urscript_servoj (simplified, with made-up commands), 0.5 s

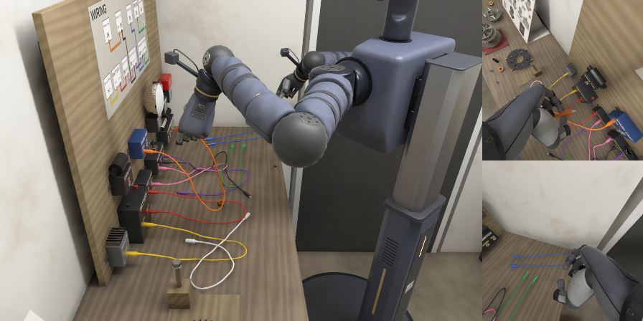R joints 67 35 -77 121 35 -91 132, 519 -59 215, 22 49 -84, 75 -64 -18, 11, tips 17 29 107, 17 66 108, 7 43 74, -10 40 66, -22 39 60. L joints 86 122 -70 135 83 -89 155, 302 509 335, 67 -14 -72, 47 -67 57, 1, tips 18 -35 106, 19 -56 108, 7 -45 62, -10 -43 56, -22 -42 51. Torso joints 753. Base. Camera -471 981 781, 65 -57 -51, -65 -76 1
right: servoj([1.1719, 0.6159, -1.3484, 2.1136, 0.6164, -1.5967, 2.3111])
right: rq_move(227)
right: set_thumb([0.017, 0.029, 0.107])
right: set_index([0.017, 0.066, 0.108])
right: set_middle([0.007, 0.043, 0.074])
right: set_ring([-0.010, 0.040, 0.066])
right: set_little([-0.022, 0.039, 0.060])
left: servoj([1.4925, 2.1267, -1.2195, 2.3597, 1.4486, -1.5567, 2.7038])
left: rq_move(252)
left: set_thumb([0.018, -0.035, 0.106])
left: set_index([0.019, -0.056, 0.108])
left: set_middle([0.007, -0.045, 0.062])
left: set_ring([-0.010, -0.043, 0.056])
left: set_little([-0.022, -0.042, 0.051])
set_torso([0.753])
set_base([0.000, 0.000, 0.0000])

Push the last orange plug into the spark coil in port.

right: servoj([1.1726, 0.6154, -1.3504, 2.1164, 0.6145, -1.5990, 2.3143])
right: set_middle([0.007, 0.043, 0.073])
right: set_ring([-0.009, 0.040, 0.065])
right: set_little([-0.021, 0.039, 0.059])
left: servoj([1.5275, 1.9908, -1.6560, 2.2962, 1.0566, -1.5331, 3.0103])
left: rq_move(255)
left: set_thumb([0.019, -0.045, 0.101])
left: set_index([0.021, -0.046, 0.101])
left: set_middle([0.007, -0.045, 0.063])
left: set_ring([-0.011, -0.043, 0.056])
left: set_little([-0.021, -0.041, 0.051])
set_base([0.000, 0.000, -0.0002])
